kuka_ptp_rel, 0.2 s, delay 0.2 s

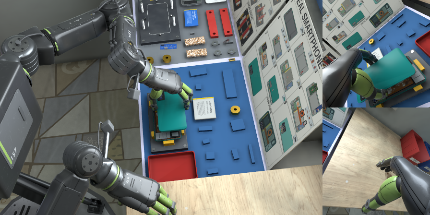R joints 99 43 -68 110 -108 98 -119, 491 -155 175, 0 0 -100, 100 0 0, 96, tips 15 -12 123, 21 106 124, 4 106 125, -13 107 122, -28 104 102. L joints 78 51 -64 124 55 -103 77, 464 216 62, 0 0 -100, -96 -27 0, 72, tips 15 -4 125, 24 -91 126, 7 -91 125, -10 -43 56, -22 -41 51. Torso joints 263. Base. Camera 740 -680 1264, -20 58 -79, 97 20 -9

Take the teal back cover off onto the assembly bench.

L: PTP_REL {A1 0.94, A2 1.72, A3 -0.56, A4 -7.36, A5 0.55, A6 5.16, A7 -6.97}
L: GRIP(57.0)
